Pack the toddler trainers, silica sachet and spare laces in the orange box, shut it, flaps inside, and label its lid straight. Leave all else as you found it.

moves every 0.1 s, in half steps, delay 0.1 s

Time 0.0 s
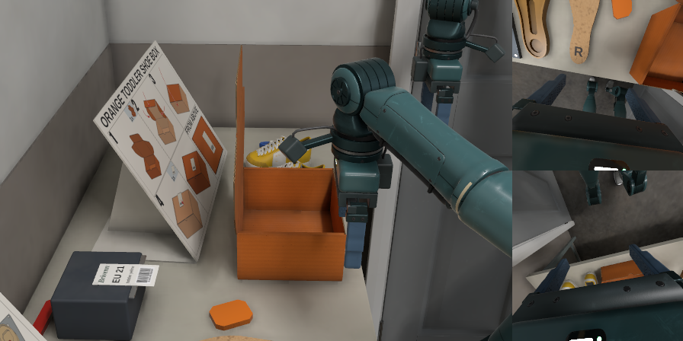C528 R577614502500600500494500400110e615541564 L530620424499600500506500600110e571584363

hold
B501502499
B502507497
B505514495
B508521492
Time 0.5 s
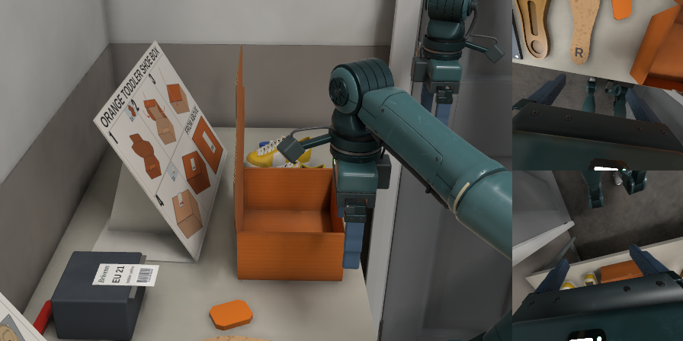C528 R577614500500600500493500400110e615541563 L530620423499600500507500600110e570584362

B510526490
B511530488
B512533487
B512534486
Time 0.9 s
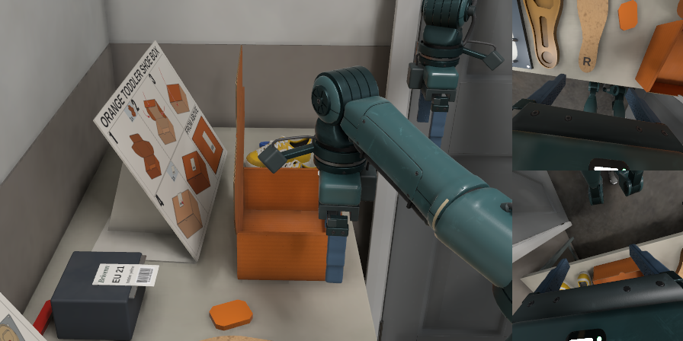C528 R573614491500600500490500401110e614541554 L523620415499600500510500600110e563584354

B512533487
B511531488
B510528489
B508523491
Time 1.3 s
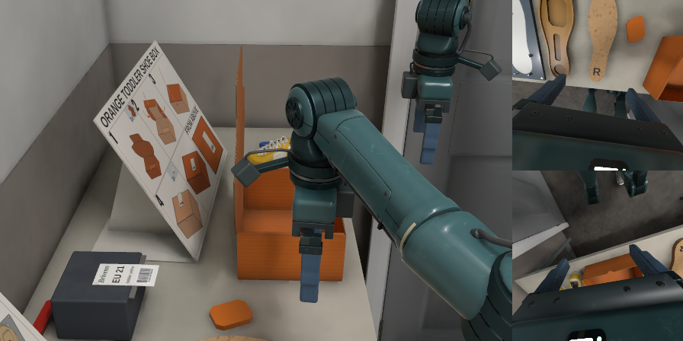C528 R568614481500600501486501401110e611541541 L516620407499600500514500599110e553584344

B506517493
B504510496
hold
hold
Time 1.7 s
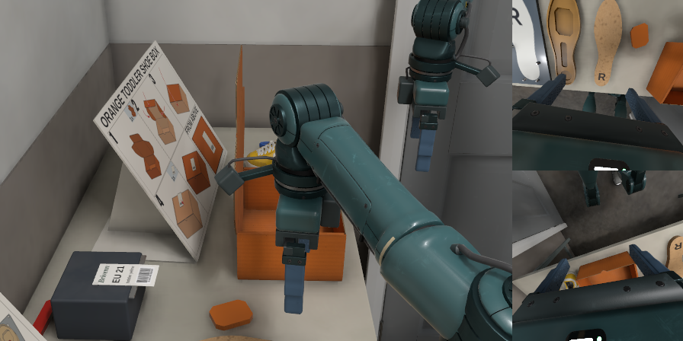C528 R565614476500600501484501401110e610541534 L512620403499600500516500599110e547584339

hold
hold
hold
hold
R498498504
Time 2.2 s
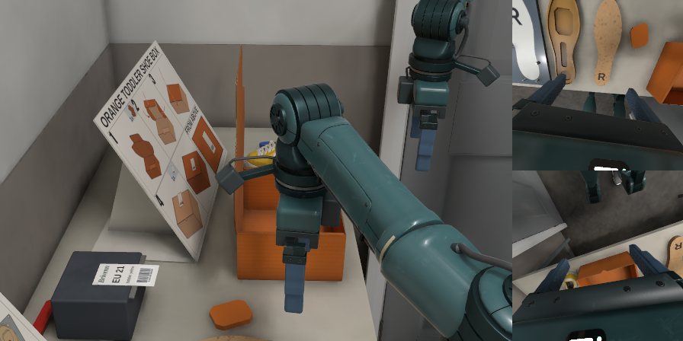C528 R566614476500600501484501401110e609541534 L512620403499600500515500599110e547584339

R495496510500502502500
R491494519500506504500
R486490529502510506500e524498507
R482484537502512508500e532496508
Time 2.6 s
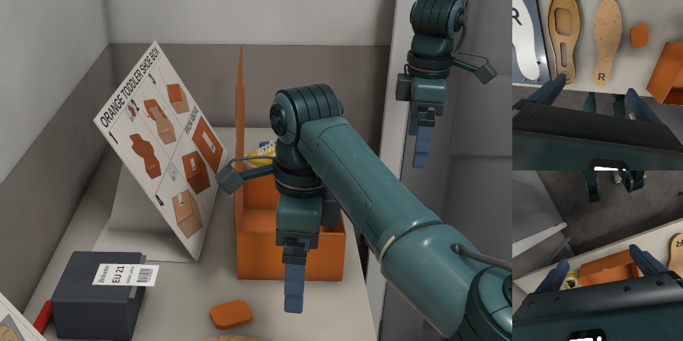C528 R564613479498600500481500402110e612541536 L512620403499600500516500599110e547584339

R481480547501512510500e537498514
R481478557499516510500e545504521
R480476567499518512500e551508521
R481474575499520514500e555512523
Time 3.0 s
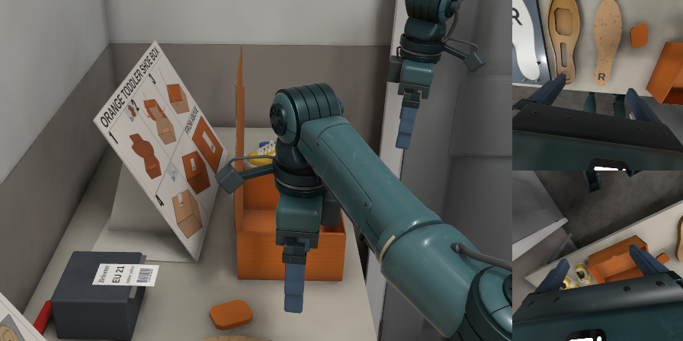C528 R561610488492600501472499404110e619541539 L512620403499600500516500599110e547584339

R485474581499522514500e559516526
R491476588497522514500e561522526
R497480592495522512500e562530528
R500484594495522512500e560538528
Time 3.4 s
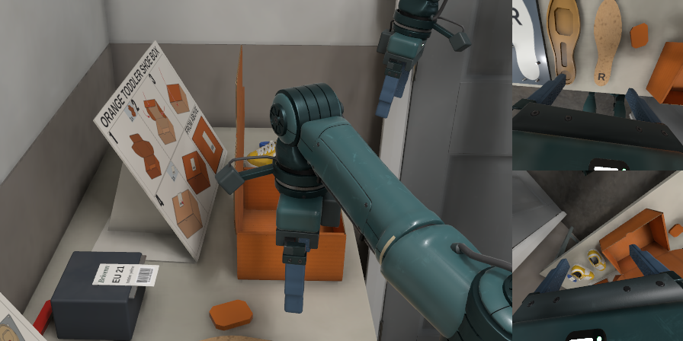C528 R558604506482598501458494409110e632545544 L512620403499600500516500599110e547584339

R504492592493522512500e558546528
R507500591491520512500e554554529
R509510587489518511500e548560529
R509520581487516509500e540566526
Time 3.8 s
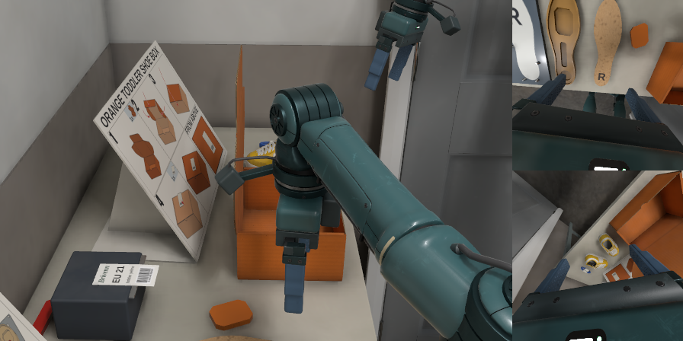C528 R559602526474596499445484418110e644556551 L512620403499600500516500599110e547584339

R508530571488512507500
R503540558486510505500
R497548546486506503500e505574520
R490552531488500501500e491576519
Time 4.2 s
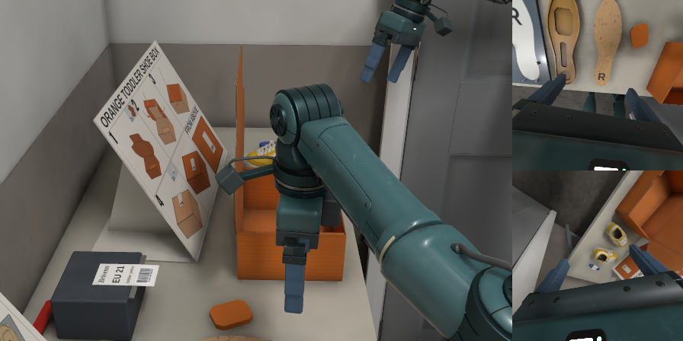C528 R560609541467594492439472426110e651571557 L512620403499600500516500599110e547584339

R481556519490496499500e479576519
R474556504490492499500e467568516
R466556492492488500500e459560514
R461552482496484498500e449556509
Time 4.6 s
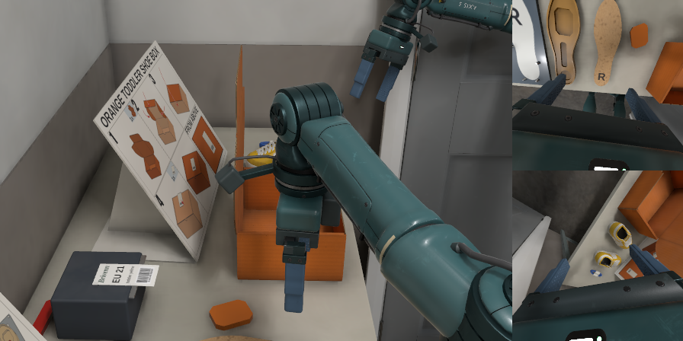C528 R557620546467593482441465427110e647587560 L512620403499600500516500599110e547584339

R458546473500482496500e442546505 Le502498500
R454538469502482496500e436534502
R452530465506480498500e434522500
R454526463508478496500e436514496
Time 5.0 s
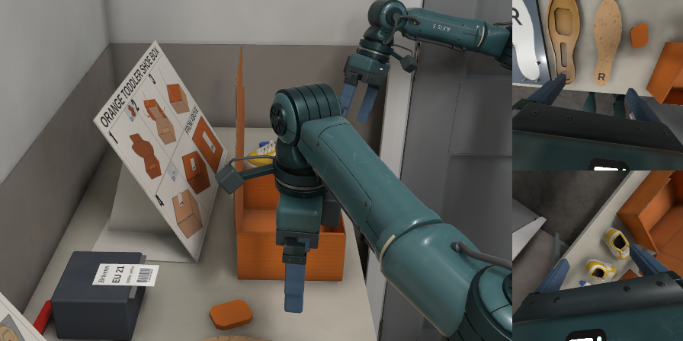C528 R547631541472593477450465421110e635597561 L512620403499600500516500599110e547583339

R454518465512478497500e436506494
R458514465514478497500e436498490
R460508470516480499500e444490491
R464504474516482499500e449484489
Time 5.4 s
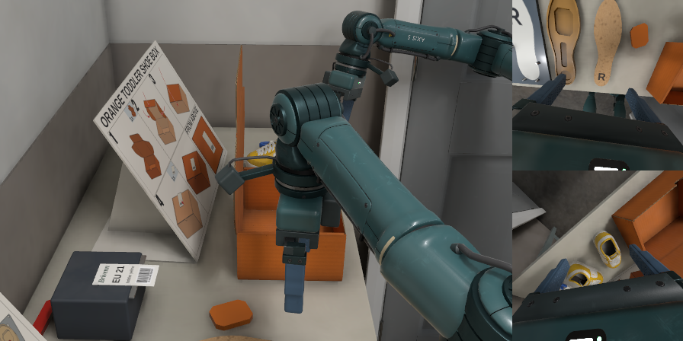C528 R538635533479596480463474411110e621599560 L512620403499600500516500599110e547584339

R467498480518484499500e449482487
R471496482518484499500e455478487
R475494486518486499500e461480488
R477492491516488499500e467478488 Le500502500
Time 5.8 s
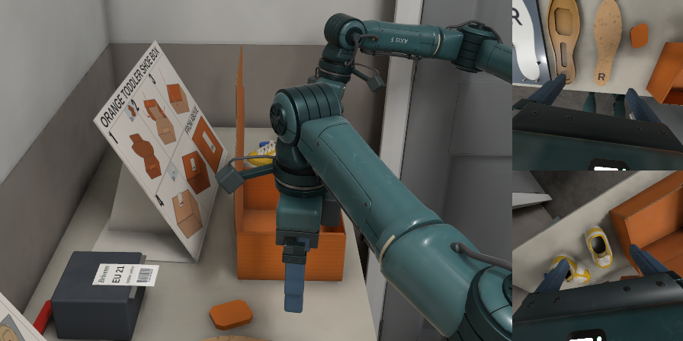C528 R530635528482598490475486404110e610595557 L512620403499600500516500599110e547584339

R480492493514492499500e473478488
R486492495512494501500e481480491
R490494497510494501500
R492496498506496500500
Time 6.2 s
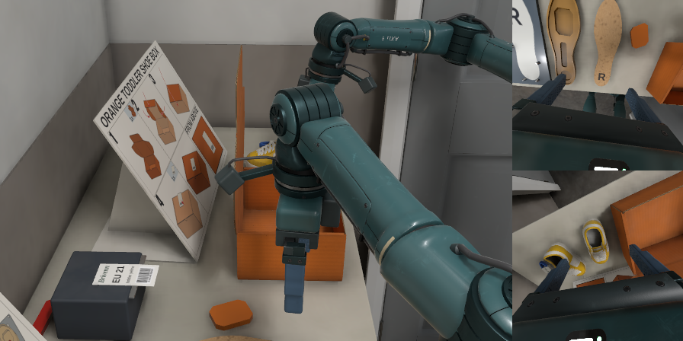C528 R526634527483599500482497402110e604590555 L512620403499600500515500599110e547584339

R496498500504498500500
R498498500
hold
hold
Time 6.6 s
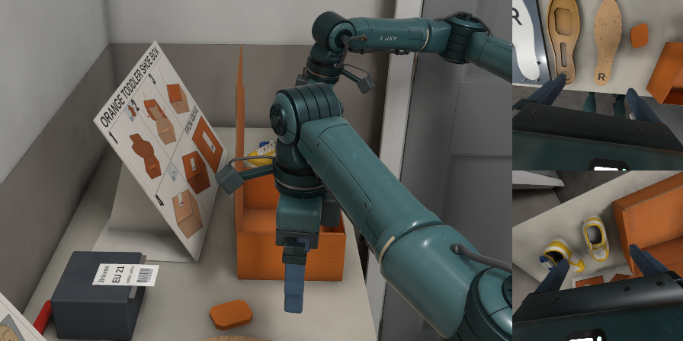C528 R525633526483598503484500401110e603590554 L512620403499600500516500599110e547584339

hold
R500504500500500500463
R498506500500502500500
R496510502498504500500
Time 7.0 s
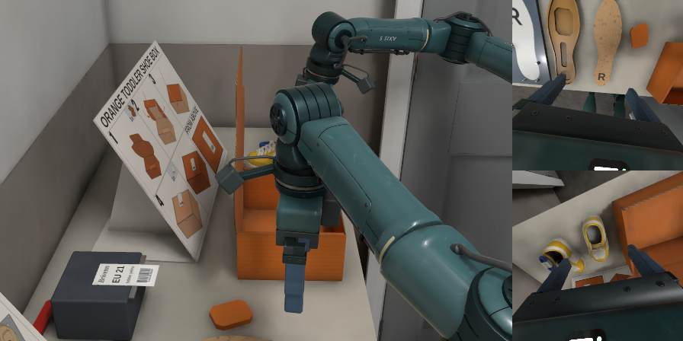C528 R525633526483598503484500401100e602590554 L512620403499600500516500599110e547584339

R494514504498504500500
R494520504500504500500
R492526502500504500500
R490538501500504500500
